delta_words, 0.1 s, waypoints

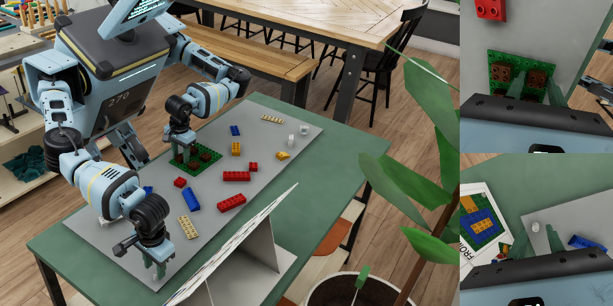R -161 884 665, -2 100 1, -77 -2 64, 39. L -143 905 1175, 0 100 0, -79 0 61, 43. Base. Camera 938, 2 60 80, 100 -4 0

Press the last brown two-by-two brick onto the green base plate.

R up 1 tipaway 0 L right 0 tipaway 0 B501500500
